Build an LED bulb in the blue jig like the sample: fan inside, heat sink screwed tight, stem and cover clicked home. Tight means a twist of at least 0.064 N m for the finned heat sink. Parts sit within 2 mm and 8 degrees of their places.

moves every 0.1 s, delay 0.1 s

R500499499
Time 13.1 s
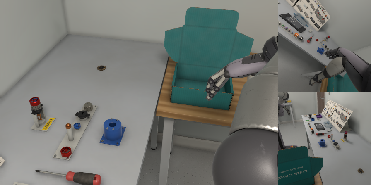C537 R549586354500600500410500544080t513490603i518589604m503590605r489590602e529556288

Rm500499500
Ri498500500m500484499r500491501
Ri496500500m500463488r500464495
Ri496500500m501453468r502446473
Ri497500500m502464463r502456456
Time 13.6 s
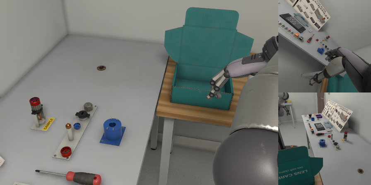C537 R549586355500600500410500544068t513490603i514589604m504553593r489554596e529556288

Rm501484473r502480460
Rm501496488
Rm500499494
Rm500500496r500500498
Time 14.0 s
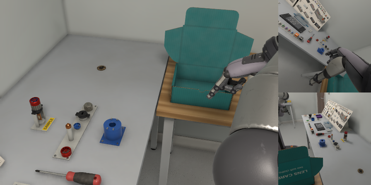C537 R549586355500600500410500544060t513489603i513589604m505537565r491534557e529556288

Rm500500497r500500499 B501498500
B505492500
B511483499
B516475499
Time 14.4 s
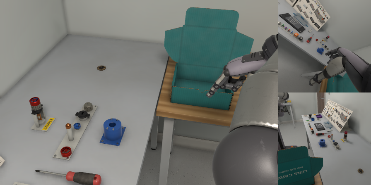C537 R549585358500600500410500544061t513489603i513589604m505537562r491534556e529556293

B521468499
B525461499
B528455498
B531450498
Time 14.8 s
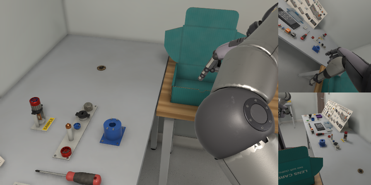C537 R547586378500600500410500544060t513489603i513589604m505537562r491534556e527556312

B534446498
B536444498
B537443498
R499499498 B536443498
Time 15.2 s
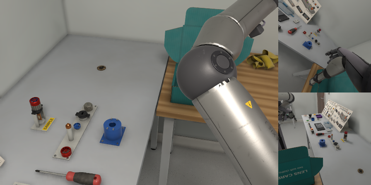C537 R544586407500600500410500545060t513489603i513589604m505537562r491534556e524556341

B535444498
B534446498
B532450499
B529455499
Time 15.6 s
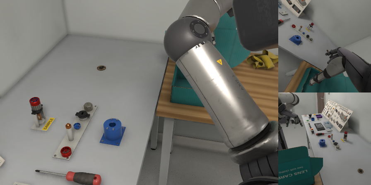C537 R542586435500600500411500545060t513489603i513589604m505537562r491534556e522556369

B526460499
B521466499
B516474499
B512482499
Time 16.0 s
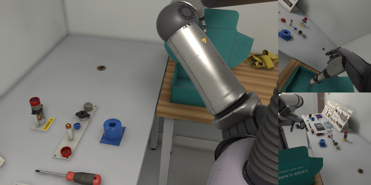C537 R541586455500600500411500545060t513489603i513589604m505537562r491534556e520556387

B507490499
hold
hold
hold
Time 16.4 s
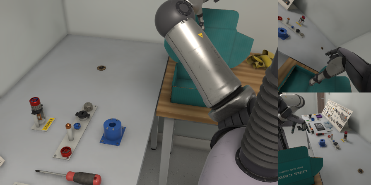C537 R541586456500600500411500545060t513489603i513589604m505537562r491534556e520556390

hold
hold
hold
hold
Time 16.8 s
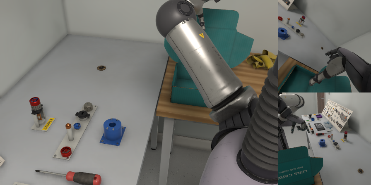C537 R541586456500600500411500545060t513489603i513589604m505537562r491534556e520556390

hold
R499500499
R497501499500499500500
R493503499499497501500
R489505499499494502500
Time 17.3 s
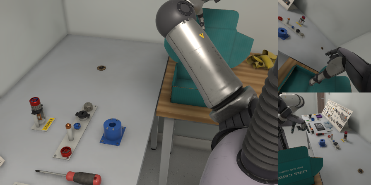C537 R540586456500600500411500545060t513489603i513589604m505537562r491534556e520557390

R484507499498492503500
R480509499498490503500e501499500
R475511498497488504500e501498499
R469512497497486505500e501498499
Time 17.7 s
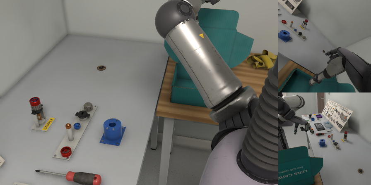C537 R535589456497600497407498536060t513489603i513589604m505537562r491534556e520557390

R464513495497484506500e500499500
R459514494497482507500
R455514491497480509500e500500500
R450514487496478510500e500499499
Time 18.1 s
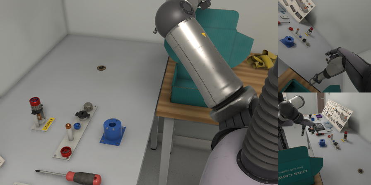C537 R522594454491599492402492517060t513489603i513589604m505537562r491534556e519557390

R446512483497476511500e500499499
R442509479497475513500e499499498
R438506474498473515500e499500498
R435502469498472517500e498499498
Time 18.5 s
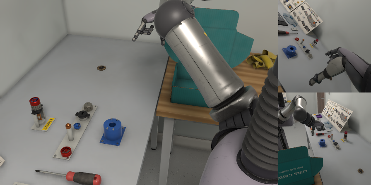C537 R500599447479596483404477485060t513489603i513589604m505537562r491534556e519556389

R433497463498470518500e498499497
R433492457498470520500e498499497
R434488452498471521500e498499497
R438487451497473522500e499500498
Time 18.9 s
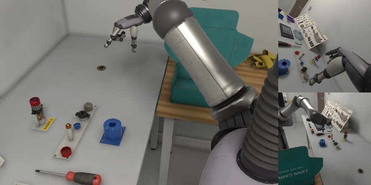C537 R476597433467590470423456454060t513489603i513589604m505537562r491534556e518556388

R444487452495477521500e501501502
R453492458491484518500e504503507
R461498466486491514500e509505513
R469506475481499508500e514508520
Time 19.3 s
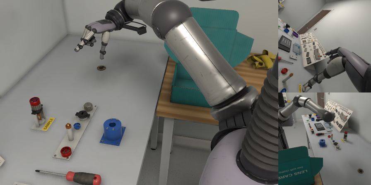C537 R460594419457579456444439444060t513489603i513589604m505537562r491534556e519557389

R475513484477505503500e519513526
R479517491473509498500e524517529
R482515494471511495500e528520532
R484508496471511494500e532521531
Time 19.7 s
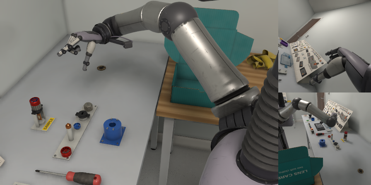C537 R450598413452563439444424465060t513489603i513589604m505537562r491534556e526562399

R485497496472511496500e535522529
R486488498474511498500e537524527
R487480501476512500500e536524524
R487476503477513502500e534526521
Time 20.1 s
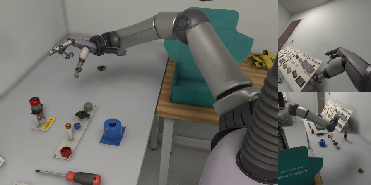C537 R444596412446543427439421498060t513489603i513589604m505537562r491534556e538570408

R487477505479515503500e532528518
R486480506481516504500e527530515
R487485507483518503500e523531513
R488489507486518501500e521530510
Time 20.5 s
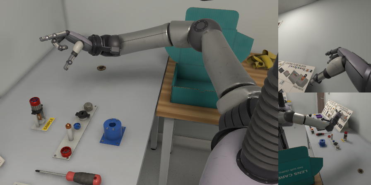C537 R439588414433523430444422528060t513489603i513589604m505537562r491534556e547579414

R492492508488518499500e521529508
R497493509490517497500e523528506
R503493510491516495500e522526505
R508492511493515493500e525522503
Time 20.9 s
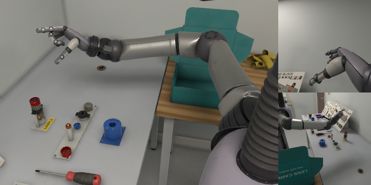C537 R436585418419515443451428550060t513489603i513589604m505537562r491534556e554589416

R513491510496513491500e525518502
R518491510497512489500e526516501
R522492510497510487500e527512500
R525494510495509485500e528508498
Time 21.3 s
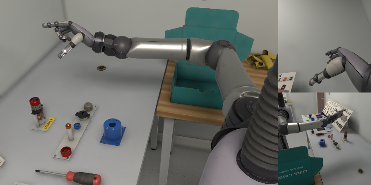C537 R440583422413521455453437562060t513489603i513589604m505537562r491534556e563595416

R528496509493508483500
R530498507492508481500
R532500505491508480500
R533502503490508480500
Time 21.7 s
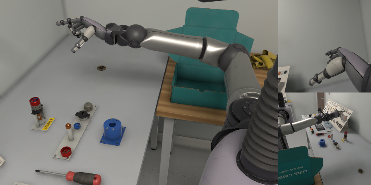C537 R450583426415536461448453571060t513489603i513589604m505537562r491534556e572595415

R533503502490508481500e522499495
R533503501491508481500e520500495
R532503500492508482500e517499495
R531502499493508483500e515499495
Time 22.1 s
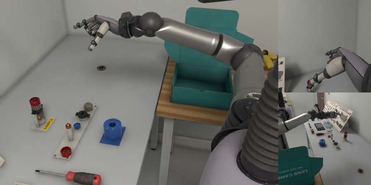C537 R462584428421550465447474581060t513489603i513589604m505537562r491534556e579594413

R530502499494508485500e514497495
R528502498495508486500
R526502498496508487500
R523501497496507488500e507499497
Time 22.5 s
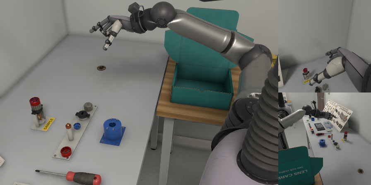C537 R473586428428561468452489587060t513489603i513589604m505537562r491534556e584594411

R520500497497506490500e506499498
R517501497498505492500e505499498
R514500497499504493500e504499498
R511500498499503495500e503499498
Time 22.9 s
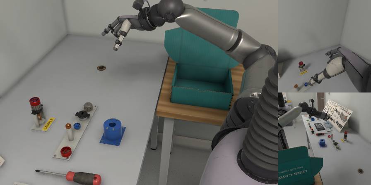C537 R480586427433568471458497591060t513489603i513589604m505537562r491534556e586593410

R507500498499502496500e502499498
R504500498e501499499
Re500500499
Re500500499
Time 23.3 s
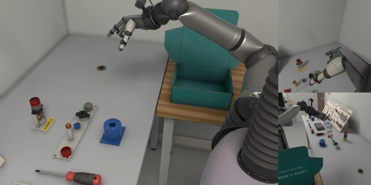C537 R482587427435570472460500592060t513489603i513589604m505537562r491534556e586593410

Re500500499
Re500499499
Re500499499
hold
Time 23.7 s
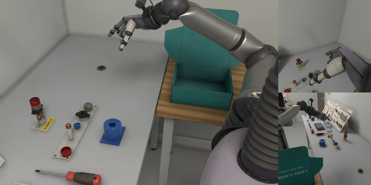C537 R483587427435571472460500592060t513489603i513589604m505537562r491534556e586593410

hold
hold
R499502499e500503500
R499509499e500509500
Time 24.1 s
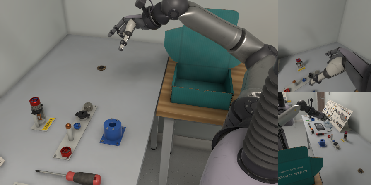C537 R483587427435571472460500592060t513489603i513589604m505537562r491534556e586593410

R499517499e500517500
R500524499e501523499
R500530499e503526499
R500529499e502527499
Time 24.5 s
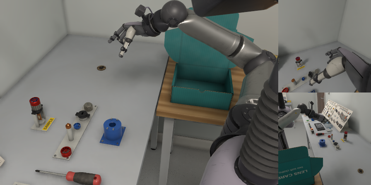C537 R483596427435571472460500592060t513489603i513589604m505537562r491534556e587600410

R500529499e501527499
R499527499e500527500
R499527499e500527500
R499526499e500527500
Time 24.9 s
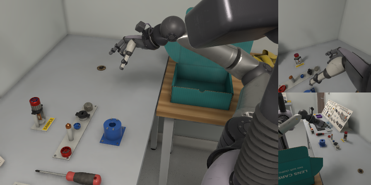C537 R482604427435570472460500592060t513489603i513589604m505537562r491534556e587609410

R500526499e500527500
R500526499e500527500
R500526499e500527500
R499526499e500527500
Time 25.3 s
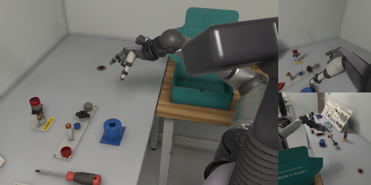C537 R483614427435571472460500592060t513489603i513589604m505537562r491534556e587619410

R499523499e499526501
R499517499e497524501
R500509499
hold
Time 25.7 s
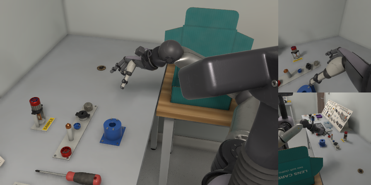C537 R482620427435570472460500592060t513489603i513589604m505537562r491534556e586627410

hold
hold
R495505499500505500500t500507501i500493501
R490510498500510500500t500512501i500489501
R483517496500515500500t500513501i500486501
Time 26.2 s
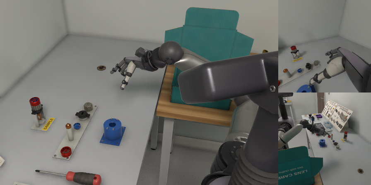C537 R482621427434570474463500593055t513493604i513584605m505537562r491534556e586627411

R479521495500518500500t500512500i500487500
R477523495500521500500t500503500i500498500
R476524495500522500500t500511500i500489500m500500499r500500499
R475523495501522500500t500504500i500496500m501500500
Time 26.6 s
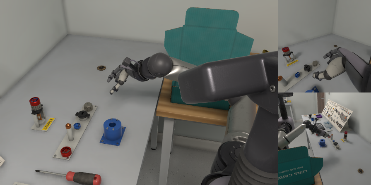C537 R475629426430571488484501599037t513505605i513573605m505537562r491534556e578627413

R475523495501523501500m500499500
R475523495501523501500t500504500i500495500m500499500
R475524495500523501500t500501500i500501500m499500500e452508506
R475524495500523500500
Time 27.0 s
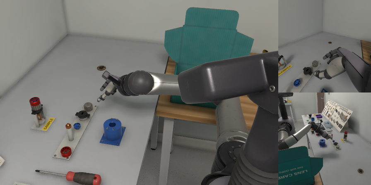C537 R466637425429570508511500599027t513511605i513565605m505536562r491534555e563628416

R475525495500522500500m500501500r500500501
R476525495501522500500
R477527496501521500500
R480527499501517501500
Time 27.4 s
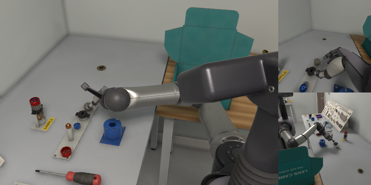C537 R458646425434570526537500593029t513511605i513568605m505537562r491534556e545631416

R485526501501512501500
R492518502
R497508501500503500500
R499502499
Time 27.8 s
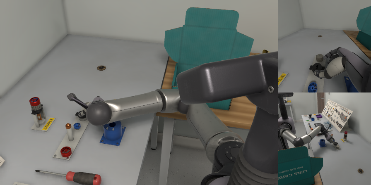C537 R453654426437569535549500587029t513511605i513568605m505537562r491534556e539634414

hold
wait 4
R500498498
hold
hold
